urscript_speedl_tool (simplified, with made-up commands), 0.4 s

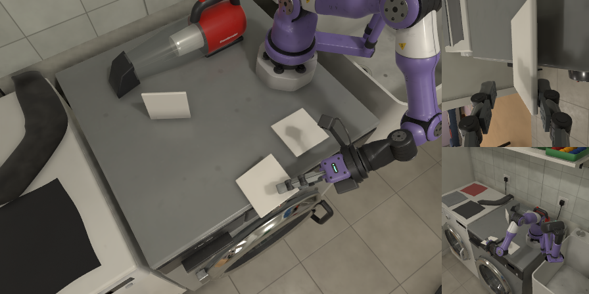R 118 569 211, -84 52 -16, 46 84 30, 38. Camera 615, -2 88 47, 100 2 0

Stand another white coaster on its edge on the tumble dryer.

speedl(in_tool([0.000, 0.000, 0.000, 0.00, 0.00, 0.00]), a=5)
rq_move(255)
